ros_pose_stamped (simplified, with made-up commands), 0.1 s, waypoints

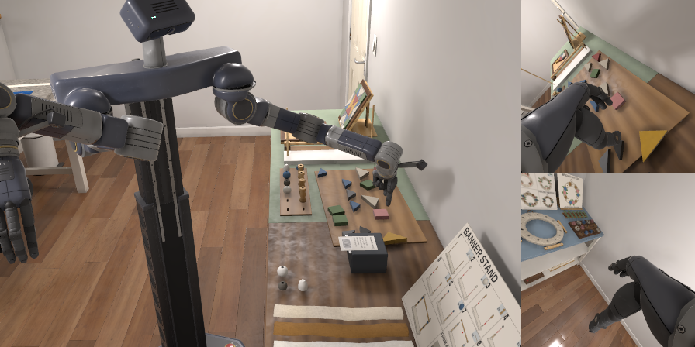R 546 -403 536, 3 0 -100, 100 -9 3, 96, tips 15 -12 123, 21 106 124, 4 106 125, -13 107 122, -28 104 102. L 276 666 151, 0 0 -100, 76 -65 0, 51, tips 15 -14 124, 24 -80 125, 6 -80 125, -10 -40 66, -21 -39 60. Base. Camera 1378 -373 1009, -79 40 -46, 47 88 -4
right_pose: {position: {x: 0.5464, y: -0.4034, z: 0.5365}, orientation: {x: 0.738, y: 0.675, z: 0.012, w: 0.011}}
right_gripper: {position: 0.0960}
right_thumb: {thumb_x: 0.0150, thumb_y: -0.0121, thumb_z: 0.1231}
right_index: {index_x: 0.0211, index_y: 0.1057, index_z: 0.1242}
right_middle: {middle_x: 0.0040, middle_y: 0.1063, middle_z: 0.1253}
right_ring: {ring_x: -0.0125, ring_y: 0.1067, ring_z: 0.1216}
right_little: {little_x: -0.0281, little_y: 0.1044, little_z: 0.1022}
left_pose: {position: {x: 0.2761, y: 0.6658, z: 0.1515}, orientation: {x: 0.907, y: 0.421, z: 0.001, w: 0.001}}
left_gripper: {position: 0.0513}
left_thumb: {thumb_x: 0.0150, thumb_y: -0.0137, thumb_z: 0.1243}
left_index: {index_x: 0.0235, index_y: -0.0798, index_z: 0.1254}
left_middle: {middle_x: 0.0063, middle_y: -0.0803, middle_z: 0.1252}
left_ring: {ring_x: -0.0097, ring_y: -0.0402, ring_z: 0.0663}
left_little: {little_x: -0.0208, little_y: -0.0389, little_z: 0.0596}
base: {forward: 0.0000, left: 0.0000, turn_left: 0.000}

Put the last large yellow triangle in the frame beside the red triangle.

right_pose: {position: {x: 0.5456, y: -0.4039, z: 0.5367}, orientation: {x: 0.734, y: 0.679, z: 0.009, w: 0.012}}
right_thumb: {thumb_x: 0.0149, thumb_y: -0.0120, thumb_z: 0.1231}
left_pose: {position: {x: 0.2748, y: 0.6658, z: 0.1517}, orientation: {x: 0.907, y: 0.421, z: 0.001, w: 0.001}}
left_gripper: {position: 0.0514}
left_thumb: {thumb_x: 0.0151, thumb_y: -0.0134, thumb_z: 0.1243}
left_index: {index_x: 0.0236, index_y: -0.0796, index_z: 0.1254}
left_middle: {middle_x: 0.0063, middle_y: -0.0801, middle_z: 0.1251}
left_ring: {ring_x: -0.0096, ring_y: -0.0399, ring_z: 0.0659}
left_little: {little_x: -0.0220, little_y: -0.0384, little_z: 0.0597}
base: {forward: 0.0401, left: -0.0192, turn_left: 0.000}
